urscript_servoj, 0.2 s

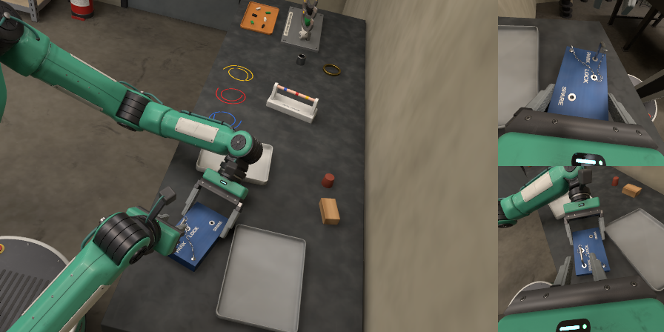R joints 45 25 -40 111 -113 75 -13, 582 -6 974, 24 73 -64, 95 -32 -1, 33. L joints 46 21 -32 75 89 -97 107, 638 98 871, -25 -73 -64, -95 31 0, 100. Torso joints 604. Camera 718 -597 1800, -1 70 -71, 97 18 17
servoj([0.7858, 0.4423, -0.6959, 1.9350, -1.9653, 1.3093, -0.2253]) # right
rq_move(177) # right
servoj([0.7992, 0.3668, -0.5578, 1.3114, 1.5513, -1.6874, 1.8604]) # left
rq_move(23) # left
set_torso([0.604])

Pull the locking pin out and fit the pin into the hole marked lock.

servoj([0.7684, 0.4242, -0.7190, 1.9137, -1.9952, 1.2823, -0.2371]) # right
rq_move(196) # right
servoj([0.7997, 0.3670, -0.5574, 1.3098, 1.5519, -1.6886, 1.8600]) # left
rq_move(47) # left
